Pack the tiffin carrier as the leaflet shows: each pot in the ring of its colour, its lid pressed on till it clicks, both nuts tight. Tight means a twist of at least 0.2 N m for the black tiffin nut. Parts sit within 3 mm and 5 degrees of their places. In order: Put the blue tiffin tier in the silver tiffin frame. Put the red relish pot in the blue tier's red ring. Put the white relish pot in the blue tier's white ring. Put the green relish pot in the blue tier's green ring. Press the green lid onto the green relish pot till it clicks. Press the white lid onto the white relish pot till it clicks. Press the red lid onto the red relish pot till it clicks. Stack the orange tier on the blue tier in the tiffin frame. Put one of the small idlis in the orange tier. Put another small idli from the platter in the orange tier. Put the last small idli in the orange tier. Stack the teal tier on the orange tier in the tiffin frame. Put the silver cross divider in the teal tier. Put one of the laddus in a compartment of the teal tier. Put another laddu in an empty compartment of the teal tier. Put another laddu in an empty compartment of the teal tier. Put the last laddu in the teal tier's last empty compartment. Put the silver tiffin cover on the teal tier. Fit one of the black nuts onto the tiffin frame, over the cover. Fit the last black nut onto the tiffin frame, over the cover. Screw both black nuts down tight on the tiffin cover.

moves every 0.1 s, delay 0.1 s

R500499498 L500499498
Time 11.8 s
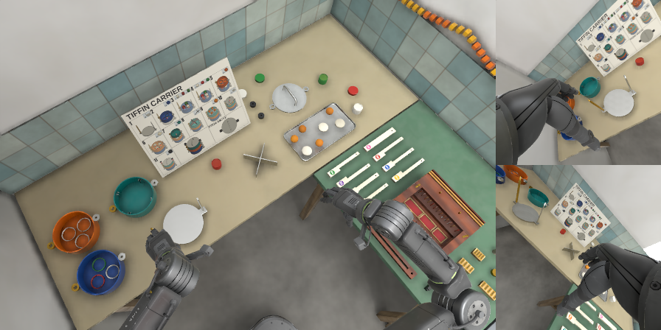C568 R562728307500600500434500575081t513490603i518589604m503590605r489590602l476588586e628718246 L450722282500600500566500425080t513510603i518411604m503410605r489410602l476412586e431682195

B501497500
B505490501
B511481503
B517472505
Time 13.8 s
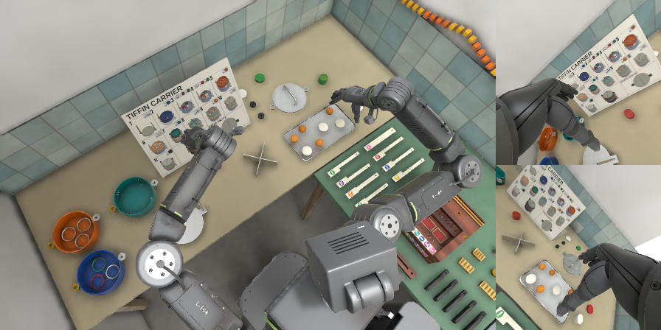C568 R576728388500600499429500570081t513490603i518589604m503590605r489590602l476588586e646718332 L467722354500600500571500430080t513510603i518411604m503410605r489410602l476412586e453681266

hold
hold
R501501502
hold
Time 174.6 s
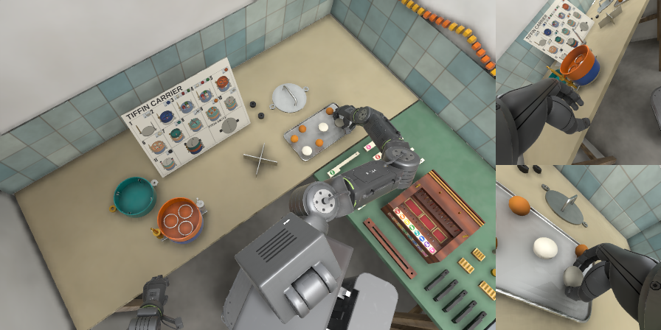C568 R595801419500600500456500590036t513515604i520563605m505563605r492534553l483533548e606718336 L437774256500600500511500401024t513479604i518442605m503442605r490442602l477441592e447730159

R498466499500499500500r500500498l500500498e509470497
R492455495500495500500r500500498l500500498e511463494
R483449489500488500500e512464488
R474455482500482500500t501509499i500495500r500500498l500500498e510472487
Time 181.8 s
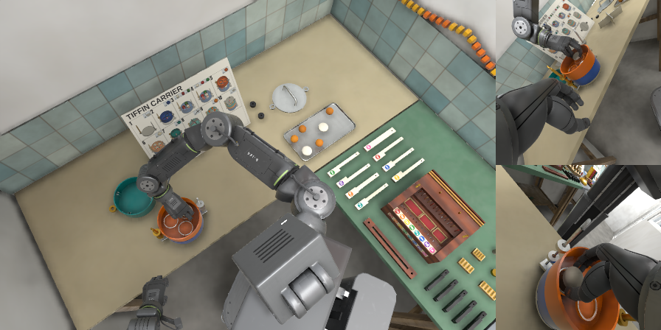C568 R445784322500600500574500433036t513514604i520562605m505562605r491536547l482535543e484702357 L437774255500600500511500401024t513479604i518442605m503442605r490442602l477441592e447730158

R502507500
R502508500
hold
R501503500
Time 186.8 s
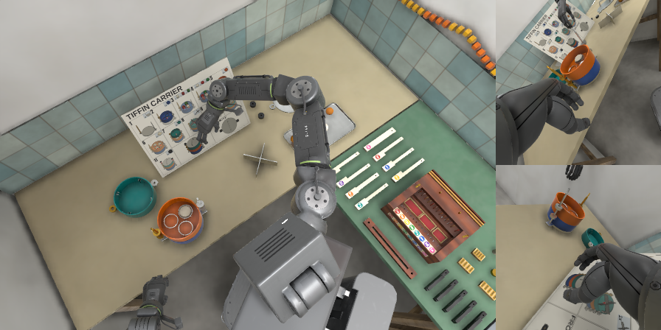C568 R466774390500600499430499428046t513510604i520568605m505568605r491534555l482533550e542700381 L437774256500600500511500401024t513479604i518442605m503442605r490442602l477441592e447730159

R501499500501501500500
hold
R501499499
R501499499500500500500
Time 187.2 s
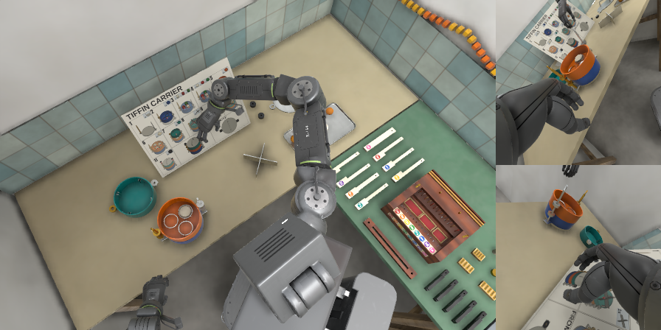C568 R466774391500600500429500429046t513510604i520568605m505568605r491534555l482533550e542700381 L437774256500600500511500401024t513479604i518442605m503442605r490442602l477441592e447730159

B500500499
B498501493
B494504480
B489507465
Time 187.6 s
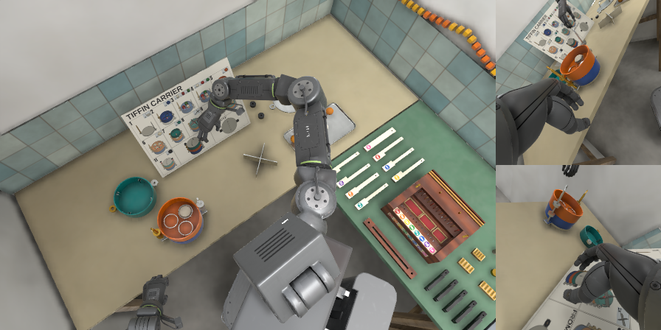C568 R469774391500600500428500430046t513510604i520568605m505568605r491534555l482533550e546700379 L437774257500600500510500400024t513479604i518442605m503442605r490442602l477441592e446730160

B485510452
B482512441
B480514433
B479515428
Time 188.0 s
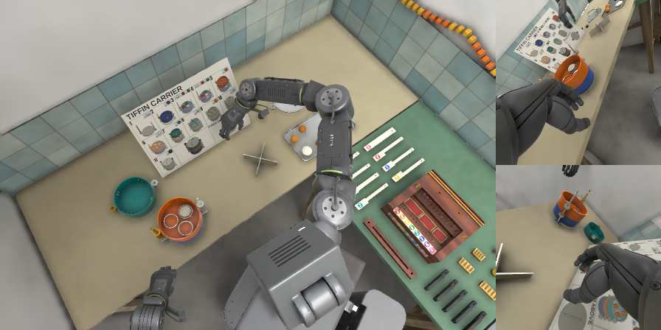C568 R496774392500600500418500442046t513510604i520568605m505568605r491534555l482533550e572700368 L444774264500600500494500400024t513479604i518442605m503442605r490442602l477441592e436730168

B478516426
B478515427
B480514432
B482513440
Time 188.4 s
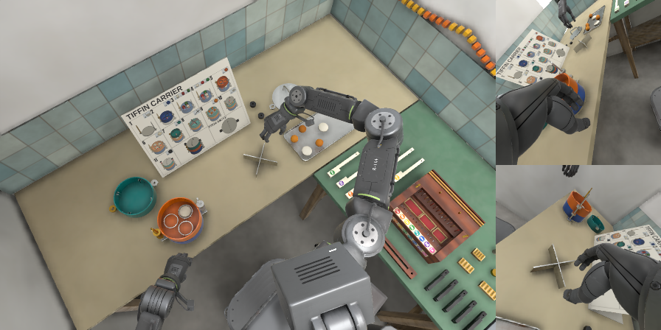C568 R533774387500600500408500461046t513510604i520568605m505568605r491534555l482533550e602700347 L454774273500600500473500404024t513479604i518442605m503442605r490442602l477441592e426730181

B485510450
B489507462
B493505477
B497502491
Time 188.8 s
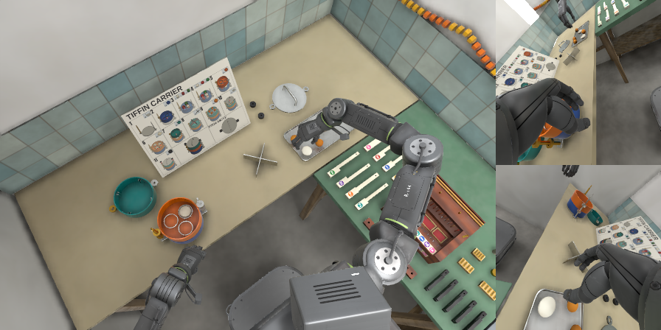C568 R555774379500600500403500474046t513510604i520568605m505568605r491534555l482533550e616700333 L462774278500600500460500408024t513479604i518442605m503442605r490442602l477441592e422730189

hold
hold
hold
hold
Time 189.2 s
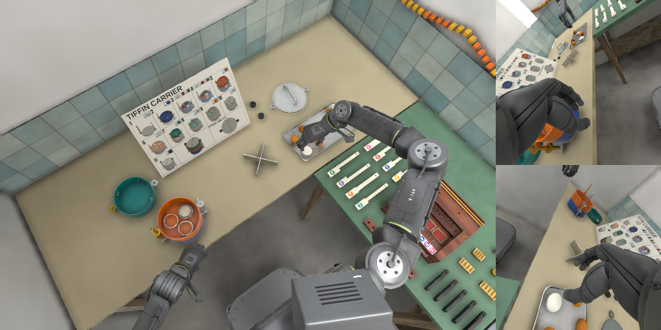C568 R556774379500600500403500475046t513510604i520568605m505568605r491534555l482533550e616700332 L462774278500600500459500409024t513479604i518442605m503442605r490442602l477441592e422730189

hold
hold
hold
R502500502500503500500t500497500i500503500m500504500 L491500501
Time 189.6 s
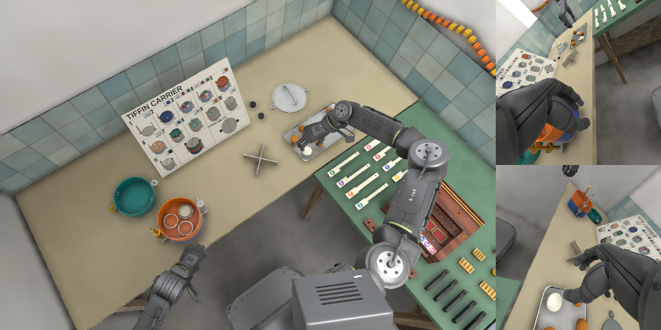C568 R556774379500600500403500475046t513510604i520568605m505568605r491534555l482533550e616700332 L462774278500600500459500409024t513479604i518442605m503442605r490442602l477441592e422730189

R505501506500507500500t500496500i500504500 L480499502
R509503513500513500500m500504501 L462499504
R512505518500517500500 L447499506
R514506522500521500500 L436500508
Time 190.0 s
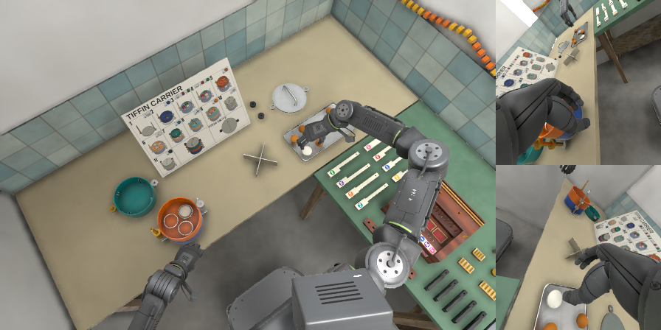C568 R558775382500600500401500484053t512507604i520572605m505573605r491534555l482533550e617700332 L455774279500600500459500409024t513479604i518442605m503442605r490442602l477441592e421726188

R515506524501523500500 L430500509
R516506525501524500500 L429499509
R516507525501524500500 L432499508
R516507526500525500500 L444499506
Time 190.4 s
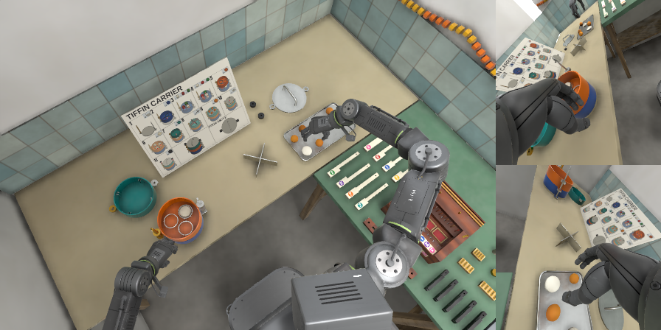C568 R563777390500600500400500509054t512506604i520572605m505573606r491534555l482533550e617701332 L432774282501600500459500409024t513479604i518442605m503442605r490442602l477441592e419724188

R516507526500524500500 L458499505
R516507526500524500500 L475499502
R516506526501524500500
R517506526501525499500
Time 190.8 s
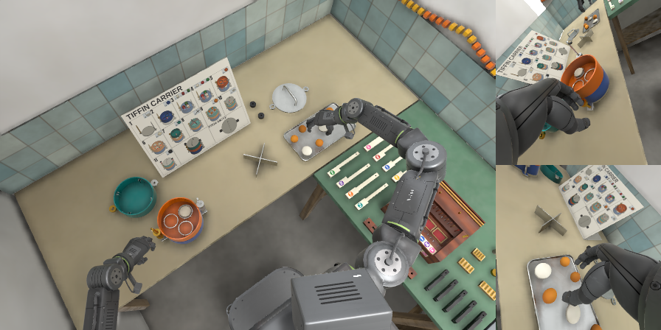C568 R568780399499600499407500536054t512506604i520572605m505573606r491534555l482533550e616703332 L419774284501600500459500409024t513479604i518442605m503442605r490442602l477441592e419724191

R517506525501525499500
R516507525501524499500
R515508525501524500500
R514517523501521500500
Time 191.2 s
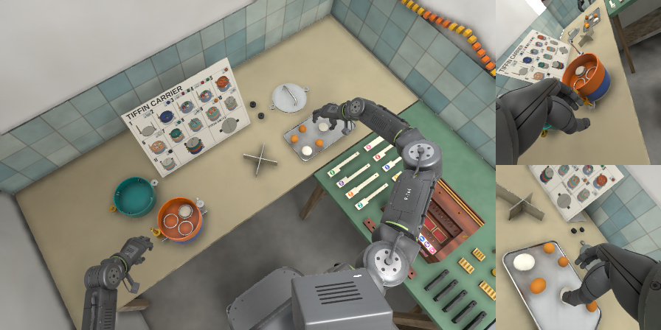C568 R573782408500600500420500560054t512506604i520572605m505573606r491534555l482533550e614704334 L418774284500600500459500409024t513479604i518442605m503442605r490442602l477441592e419724191

R512526519501518500500
R508531512500512500500
R504529506e485526501
R502520501
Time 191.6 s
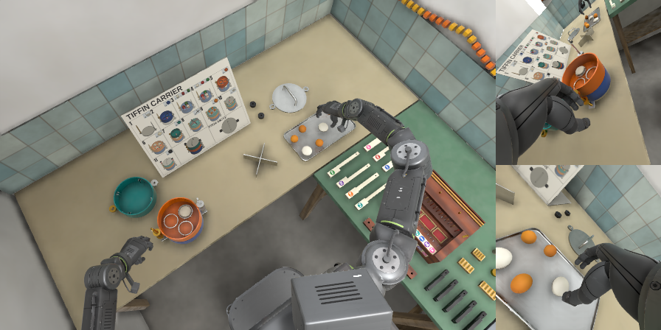C568 R577790414500600499433500574054t512506604i520572605m505573606r491534555l482533550e608710336 L418774284500600500459500409024t513479604i518442605m503442605r490442602l477441592e419724191

R501511499501501499500
hold
R500500498
hold
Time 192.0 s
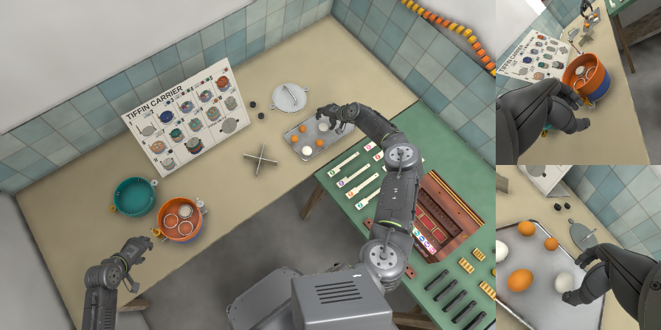C568 R577794414500600500434500575054t512506604i520572605m505573606r491534555l482533550e607713335 L418774284500600500459500409024t513479604i518442605m503442605r490442602l477441592e419724191

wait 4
R499498499
hold
hold
R500499498
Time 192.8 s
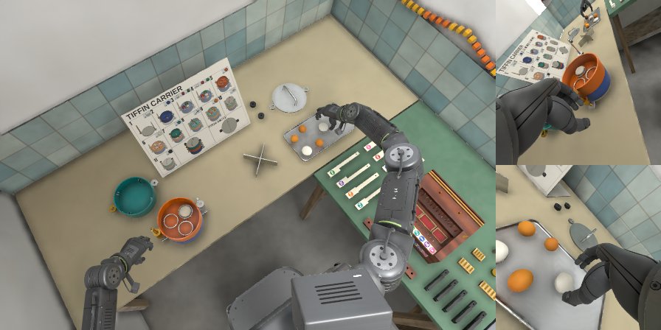C568 R577794414500600500434500575054t512506604i520572605m505573606r491534555l482533550e607713335 L418774284500600500459500409024t513479604i518442605m503442605r490442602l477441592e419724191

hold
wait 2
R500504499
R501509499
R501515499
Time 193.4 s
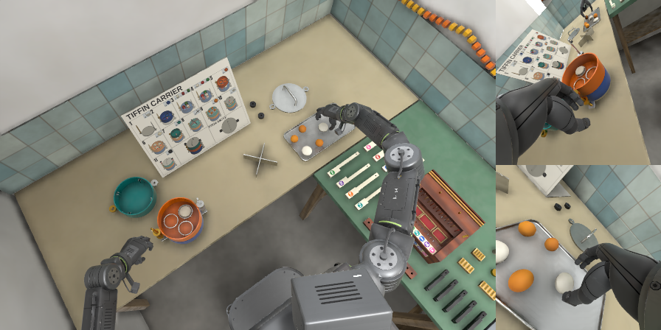C568 R577795414500600500434500575054t512506604i520572605m505573606r491534555l482533550e607714335 L418774284500600500459500409024t513479604i518442605m503442605r490442602l477441592e419724191

R501517500e489521499
R501517499
R501515498
R501509498
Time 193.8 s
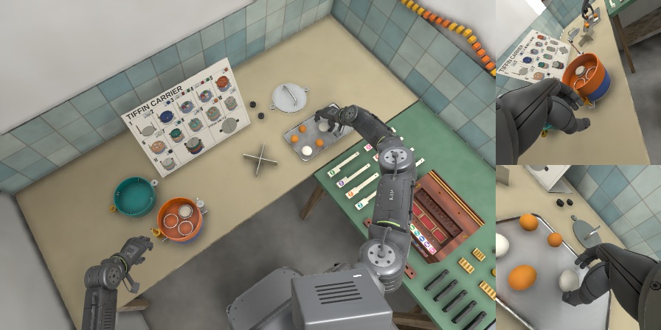C568 R577800414500600500434500575054t512506604i520572605m505573606r491534555l482533550e604720335 L418774284500600500459500409024t513479604i518442605m503442605r490442602l477441592e419724191

hold
hold
hold
Rt500504500i500497500m500497500
Rt500506500i500495500m500495500
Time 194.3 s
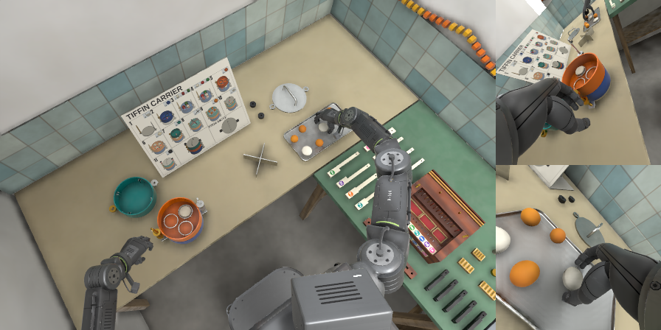C568 R577802414500600500434500575053t512507604i520572605m505572606r491534555l482533550e603721335 L418774284500600500459500409024t513479604i518442605m503442605r490442602l477441592e419724191

Ri500495500m500495500
Rt500505500i500495500m500495500
Rt500504500i500495500m500494499
Rt500504500i500495500m500494499
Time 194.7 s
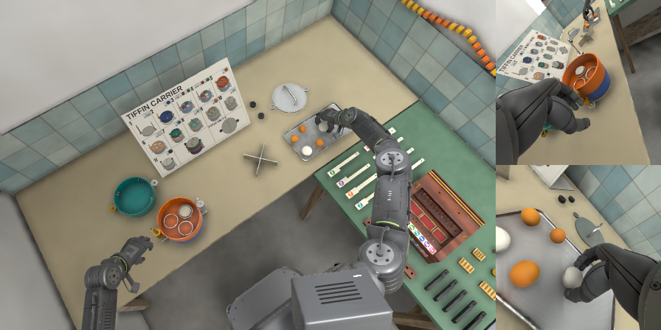C568 R577802414500600500434500575039t513513604i520565605m505565605r491534555l482533550e603721335 L418774284500600500459500409024t513479604i518442605m503442605r490442602l477441592e419724191

Rt500504500i500495500m500495500
Rt500499500i500499500m500501500
Rt500505500i500498500m500499500r500500499
Rt501510499i499497500m500497499r500500497l501500498
Ri499496499m500496499
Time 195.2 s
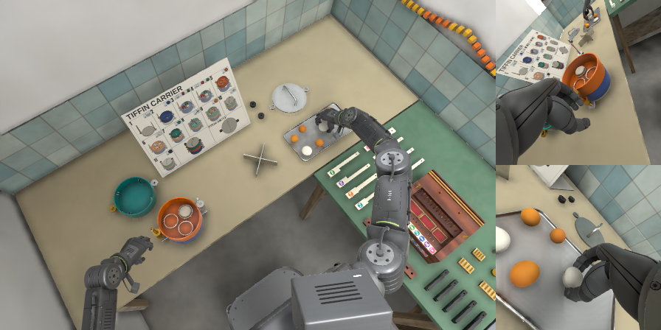C568 R577802414500600500434500575037t512514605i520563606m505563605r491534555l482533550e603721335 L418774284500600500459500409024t513479604i518442605m503442605r490442602l477441592e419724191

R500494499t501510499i499494499m500494499
R499486499i500493499r500500498l501500498
R498472498t501510498i500494499r500500498
R494459495500499501500r500500498l500500498
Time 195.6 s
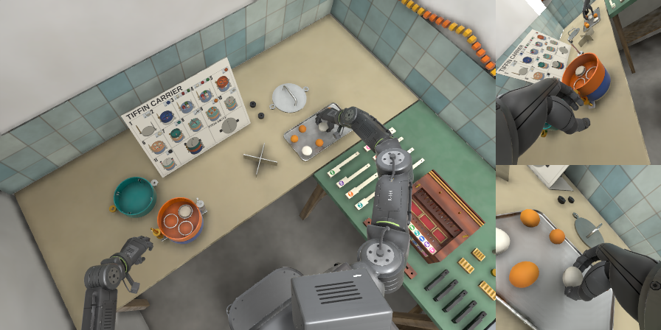C568 R577800414500600500434500575035t513515605i520562605m505562605r492534552l483533547e606718335 L418774284500600500459500409024t513479604i518442605m503442605r490442602l477441592e419724191

R485451486500496501500
R474450476500493501500r500500498l500500498
R462459466500490500500
R452469459500488500500
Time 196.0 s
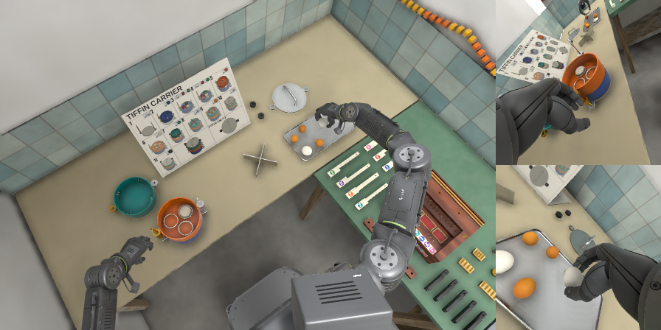C568 R572785410500600501431499572035t513515604i520562605m505562605r492533550l482533545e615706333 L418774284500600500459500409024t513479604i518442605m503442605r490442602l477441592e419724191

R447478456499486500500r500501498l500501499
R444483454499486500500e501487501
R443485453499485501500e497488503
R443486453500485501500
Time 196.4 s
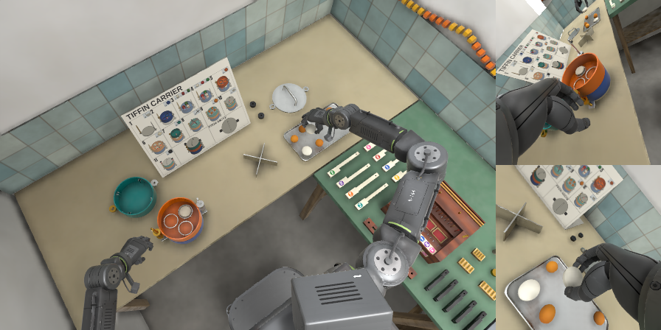C568 R555778396500600501421500561035t513515604i520562605m505562605r492534548l482534544e617701332 L418774284500600500459500409024t513479604i518442605m503442605r490442602l477441592e419724191

R443486452500485500500
R443486452499485500500
R443486453499485500500
R443486453499485500500
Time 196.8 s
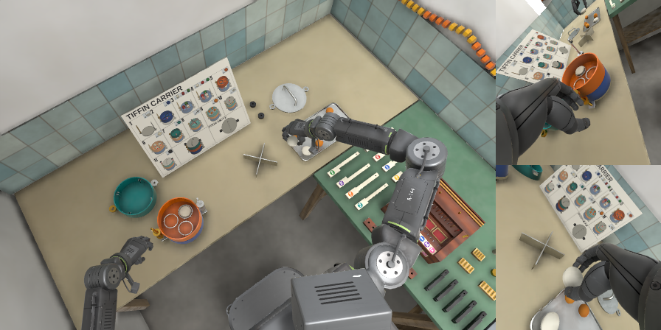C568 R536774381500600501412500547035t513515604i520562605m505562605r492534548l482534544e613699334 L418774284500600500459500409024t513479604i518442605m503442605r490442602l477441592e419724191

R444486454500486501500e473494514
R444486453500486501500e469493514
R444486453500486501500e465493515
R444487453500485500500e463493514
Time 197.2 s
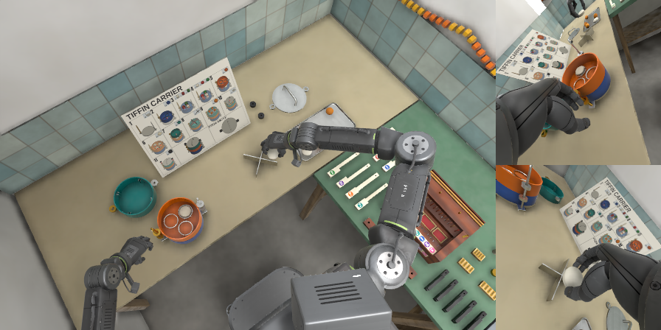C568 R518769367500600501405500532035t513515604i520562605m505562605r492534548l482534544e604697339 L418774284500600500459500409024t513479604i518442605m503442605r490442602l477441592e419724191

R445487453500485500500
R445486454500486500500
R444486454499486501500
R444486454499486501500e449494508
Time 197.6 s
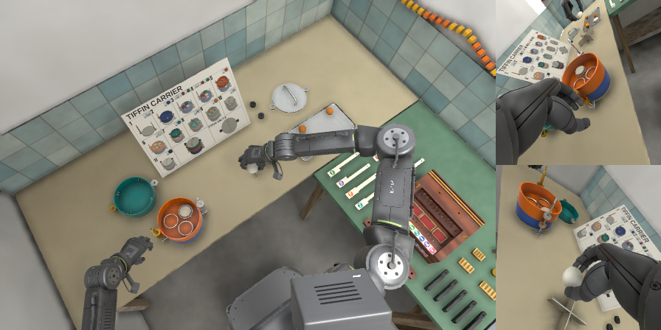C568 R499765352500600501401500517035t513515604i520562605m505562605r492534548l482534544e590695343 L418774284500600500459500409024t513479604i518442605m503442605r490442602l477441592e419724191

R445486454500486501500
R445486454500486500500
R445486453500486500500
R445487453500485500500e441498496
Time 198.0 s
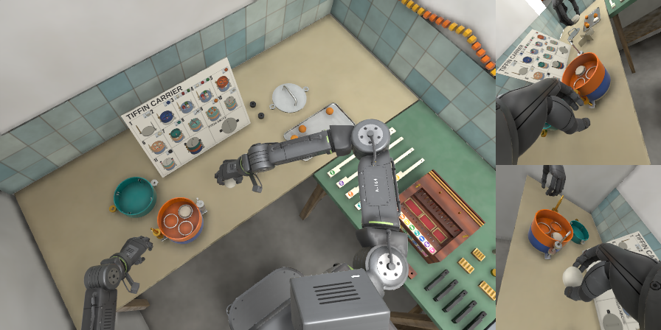C568 R481761337500600500400500501035t513515604i520562605m505562605r492534548l482534544e572694344 L418774284500600500459500409024t513479604i518442605m503442605r490442602l477441592e419725191

R445488453500485501500e440499492
R446492454500486501500e440500488
R448501456500486501500e443507485
R450512458500487501500e445515482
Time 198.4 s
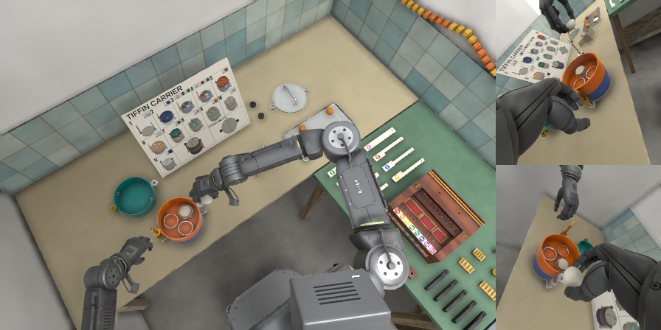C568 R462758322501600500401501484035t513515604i520562605m505562605r492534548l482534544e553693341 L418774284500600500459500409024t513479604i518442605m503442605r490442602l477441592e419724191

R457526464500489501500e450523480
R465540470500491501500 L502499500
R476550480500494501500
R485554487500496501500
